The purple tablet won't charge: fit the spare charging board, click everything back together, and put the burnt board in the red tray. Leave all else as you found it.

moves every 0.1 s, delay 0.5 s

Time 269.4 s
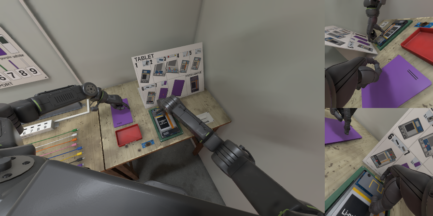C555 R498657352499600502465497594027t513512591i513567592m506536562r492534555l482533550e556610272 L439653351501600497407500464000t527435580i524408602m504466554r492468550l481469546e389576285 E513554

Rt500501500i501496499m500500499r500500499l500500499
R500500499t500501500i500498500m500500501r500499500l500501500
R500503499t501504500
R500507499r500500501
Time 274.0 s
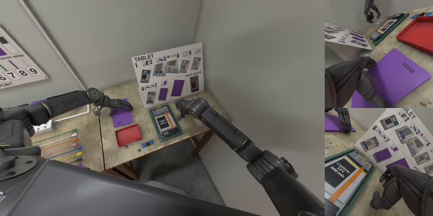C555 R528649341499600504463496593016t514519590i514560592m506536563r491533555l482533550e589608259 L438662351501600498406500466081t513522597i518400597m503397598r490400596l476405580e392581287 E513554

R532498445499486501500
R526498453499488500500
R520499463499491500500 Li500503501m500505502r500504501
R512500476499494500500
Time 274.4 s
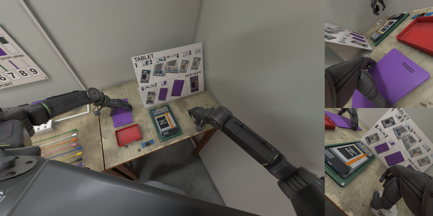C555 R542648329499600504456495589016t514519590i514560592m506536563r491533555l482533550e601605248 L438662351501600498406500466081t513520598i518400598m503398598r490401597l476406581e392581287 E513554

L499502499
Lr500502501
hold
hold
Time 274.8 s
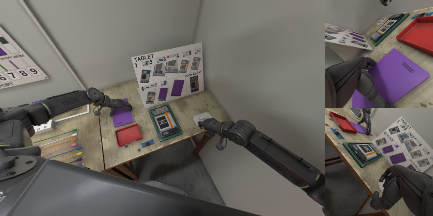C555 R552647312497600505443495582016t514519590i514560592m506536563r491533555l482533550e614596234 L438661352501600498406501466081t512519599i518401598m503398599r489401597l476408583e392581287 E513554

L499497499
L500491499
L500481498
L503472496m500501500r501503501
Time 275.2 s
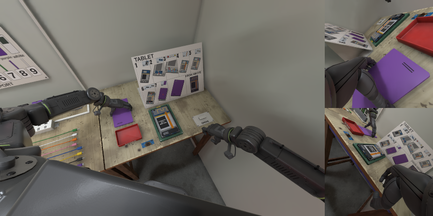C555 R555647306497600504438495579016t514519590i514560592m506536563r491533555l482533550e618592229 L438662352501600498406501466081t513519599i518401598m503399599r489401597l476408583e392581287 E513554

L510472488
L518477479
L528485469
L534492461500500499500
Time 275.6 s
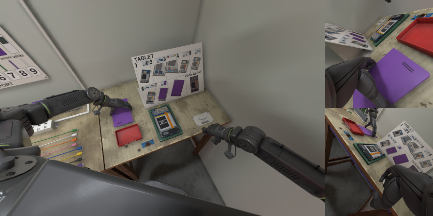C555 R555647305497600503438496579016t514519590i514560592m506536563r491533555l482533550e618592229 L438660351501600498406500466081t513519599i518401598m503401600r489401597l476408583e391581287 E513554

L538496457
L541498455500499499500
L544498458
L547499463t499494502i499503502m501500500r500503501
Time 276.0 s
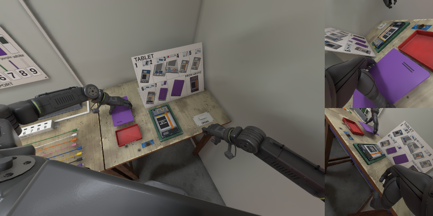C555 R555647305497600503438496579016t514519590i514560592m506536563r491533555l482533550e618592229 L443652346500600498406499466081t513519599i518401598m503401599r490402597l476408583e387575284 E513554

L551499474
L556499486
L558499498i500503501
L559499507e534526529
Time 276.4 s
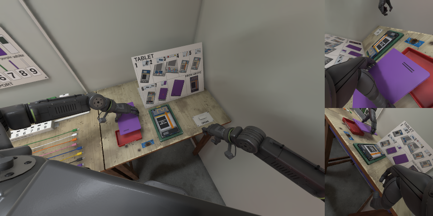C555 R555647305497600503438496579016t514519590i514560592m506536563r491533555l482533550e618592229 L456651332500600498406500465081t513519599i518401598m503401599r490402597l476408583e385573282 E513554

L558499513
L557498516
L554498516
L549499515
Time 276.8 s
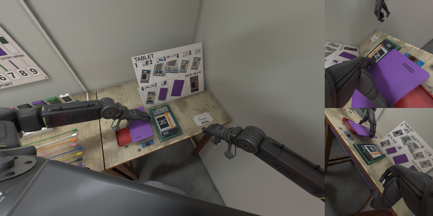C555 R555647306497600503438496579016t514519590i514560592m506536563r491533555l482533550e618592229 L474651326501600498406500465081t513519599i517401598m504400599r490402597l476408583e391580287 E513554

L538501512
L527503508
L515503504
hold
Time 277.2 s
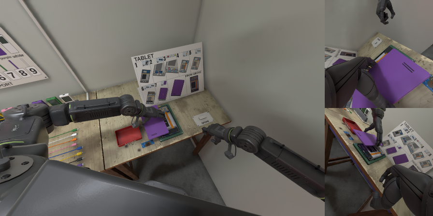C555 R555647305497600503438496579016t514519590i514560592m506536563r491533555l482533550e618591229 L490651330501600498406500465081t513519599i517401598m504400599r490402597l476408583e400586294 E513554

hold
hold
hold
L500499500
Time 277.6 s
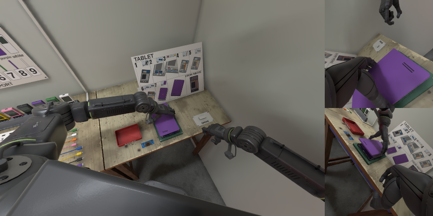C555 R555647305497600503438496579016t514519590i514560592m506536563r491533555l482533550e617591229 L502651334501600498406500465081t513519599i517401598m504400599r490402597l476408583e412591300 E513554

Li501503502m499500500r500504502
hold
hold
Lt498494502i500503501m500503501
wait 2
Lt499494502
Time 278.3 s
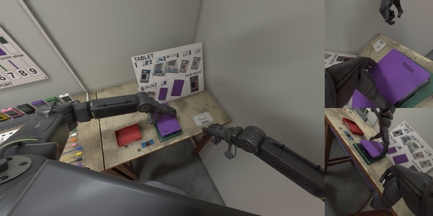C555 R555647305497600503438496579016t514519590i514560592m506536563r491533555l482533550e618591229 L504652335501600498406500465081t513519599i518401598m503400599r490402597l476408583e414592301 E513554

hold
L498500499
hold
hold
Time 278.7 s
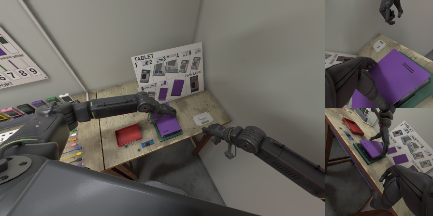C555 R555647305497600503438496579016t514519590i514560592m506536563r491533555l482533550e618591229 L504652335501600498406500465081t512518599i518401598m503401600r490402598l476408583e414592301 E513554

hold
hold
L499502499
L499506499500500499500
L499508499
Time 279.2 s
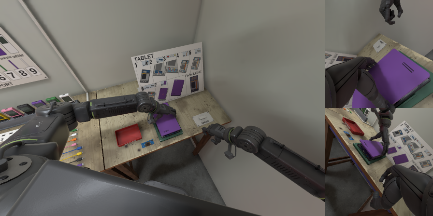C555 R555647305497600503438496579016t514519590i514560592m506536563r491533555l482533550e618591229 L503652335501600498406500465081t512518599i518401598m503401600r489402598l476408583e413592301 E513554

L499508499
L500506499
hold
Lt500495502
hold
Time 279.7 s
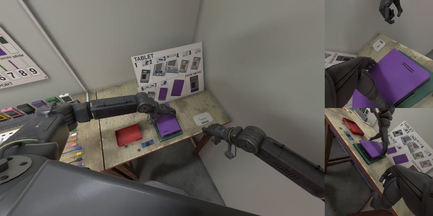C555 R555647305497600503438496579016t514519590i514560592m506536563r491533555l482533550e618591229 L503653335502600498406501465081t512518599i518401598m503401600r489402598l476408583e414592300 E513554

hold
hold
hold
L499502499
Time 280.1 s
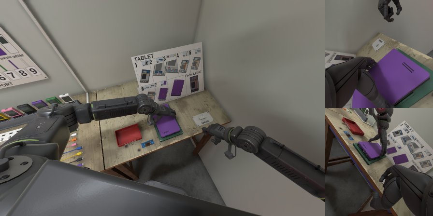C555 R555647305497600503438496579016t514519590i514560592m506536563r491533555l482533550e618591229 L503655335502600498406501465081t512518599i518401598m503401600r489402598l476408583e414593300 E513554

L500504499
L500504499
Lt499496502i500502501
Lt500499500i500501500m500501500r500501500
L499500499t500501500i500499500m500499500r500499500
Lt500501499i500498499m500498499r500498499l500499499
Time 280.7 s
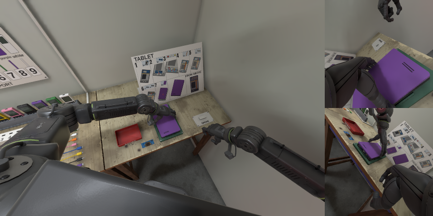C555 R555647305497600503438496579016t514519590i514560592m506536563r491533555l482533550e618591229 L503655335502600498406501465081t513518599i518401598m503401600r489402598l476408583e414593300 E513554

Lt498502499m500498499l500498498
Lt498501499i500499499
Lt500501499
Lt501500500i500501501
Li500502501
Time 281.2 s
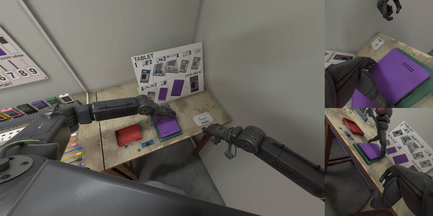C555 R555647305497600503438496579016t514519590i514560592m506536563r491533555l482533550e618591229 L503657335502600498406501465081t513520598i518399597m503400599r489400597l476408583e414594300 E513554

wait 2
L500495499
L499491500
L499486503501500501500
L499485505502499502500t500501499r500498498l500498499
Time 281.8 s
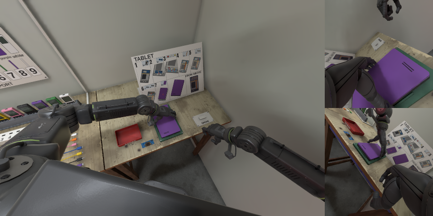C555 R555647305497600503438496579016t514519590i514560592m506536563r491533555l482533550e618591229 L503657335502600498406501465081t513521598i518400597m503399598r489400597l476406581e414594300 E513554

L499488505t500502499i500499500l500495496
Ll500495496
hold
hold
Lt500498501i500504502m500503502r500503502l500503503
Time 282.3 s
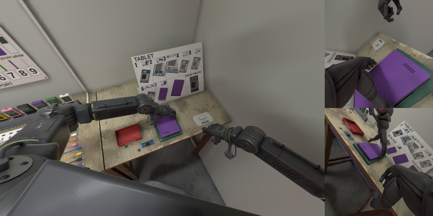C555 R555647305497600503438496579016t514519590i514560592m506536563r491533555l482533550e618591229 L503654335502600498406501465081t513521598i518401598m503399598r489400597l476406581e414593300 E513554

Lt500491505i500509506m500509506r500508505l500509507
Lt500488507i500512507m500513507r500512507l500511508
Li500513506m500513505r500512505l500510507
Lt500494503i500508503m500506502r500511503l500504503
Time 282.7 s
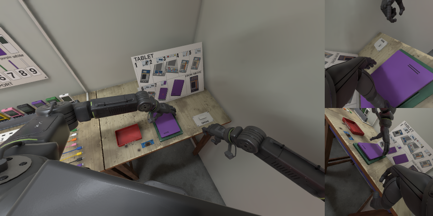C555 R555647305497600503438496579016t514519590i514560592m506536563r491533555l482533550e618591229 L503652337500600500407500464081t513522597i518399598m503399598r489398595l476401577e414592301 E513554

Lt500495502i500504501m500505500r500504501
Li500502500m500503500r500503500l500502501
Lt500496501m500503500l500503502
Lt500497501m501500500r500502500
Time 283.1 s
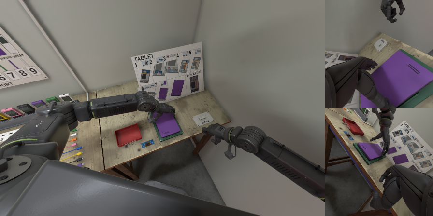C555 R555647305497600503438496579016t514519590i514560592m506536563r491533555l482533550e618591229 L503652337500600500407500464081t513514602i518408603m503408604r489407600l476411584e414592301 E513554

Lt500494502i500503501m500501500
Lt500499500i500501500
Li500499500
Li500499499
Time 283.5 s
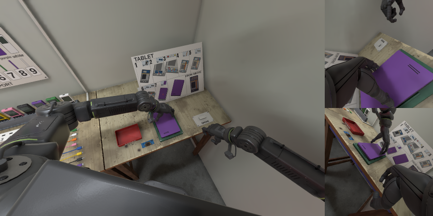C555 R555647305497600503438496579016t514519590i514560592m506536563r491533555l482533550e618591229 L503652337500600500407500464080t513508604i518416605m503415605r489414602l476414587e414592301 E513554

Li500499500
hold
hold
L500505499
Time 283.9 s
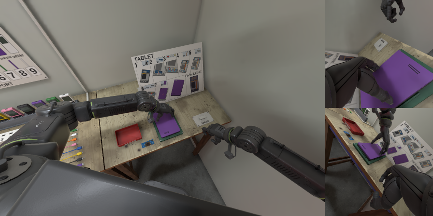C555 R555647305497600503438496579016t514519590i514560592m506536563r491533555l482533550e618591229 L503652337500600500407500464074t513504605i518418606m503416605r490416602l476416588e414592301 E513554

L500510499
L500513498
L499513499501500500500
L498513498
Lt500499500m500499501
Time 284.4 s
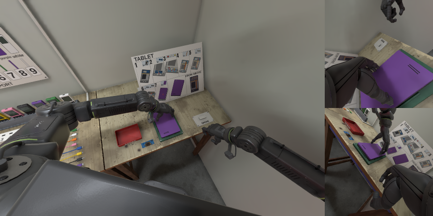C555 R555647305497600503438496579016t514519590i514560592m506536563r491533555l482533550e618591229 L503652337500600500407500464077t513505604i518416605m503416605r490416602l476416588e414592301 E513554

hold
L498511499t500498501
L497506499m501499502
L497501499t500499501i500498500m501496502r500498500l500499499
